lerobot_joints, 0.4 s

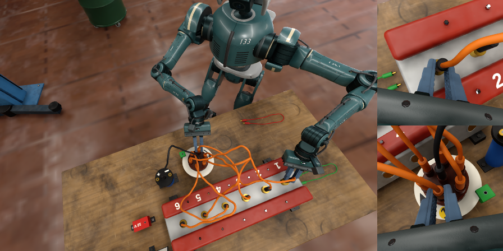R joints 70 10 -69 87 43 -70 40, 576 84 951, 58 39 -72, 54 -84 -2, 13. L joints 115 82 -117 106 70 -61 45, 505 464 952, 54 14 -83, 27 -96 1, 15. Torso joints 347. Base. Camera 784 215 1711, -34 -27 -90, -51 86 -7
{"right_j1.pos": 70.4, "right_j2.pos": 9.9, "right_j3.pos": -68.6, "right_j4.pos": 87.2, "right_j5.pos": 42.7, "right_j6.pos": -70.2, "right_j7.pos": 39.7, "right_grip.pos": 12, "left_j1.pos": 115.1, "left_j2.pos": 81.7, "left_j3.pos": -117.2, "left_j4.pos": 105.6, "left_j5.pos": 69.8, "left_j6.pos": -60.9, "left_j7.pos": 45.1, "left_grip.pos": 14, "t1.pos": 346.6, "forward.pos": 0.0, "left.pos": 0.0, "turn_left.pos": 0.0}

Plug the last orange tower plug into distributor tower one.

{"right_j1.pos": 70.2, "right_j2.pos": 9.6, "right_j3.pos": -68.8, "right_j4.pos": 86.3, "right_j5.pos": 42.8, "right_j6.pos": -69.8, "right_j7.pos": 39.4, "right_grip.pos": 0, "left_j1.pos": 116.6, "left_j2.pos": 80.9, "left_j3.pos": -123.1, "left_j4.pos": 104.9, "left_j5.pos": 68.8, "left_j6.pos": -56.9, "left_j7.pos": 46.6, "left_grip.pos": 0, "t1.pos": 346.3, "forward.pos": 0.0, "left.pos": 0.0, "turn_left.pos": 0.0}
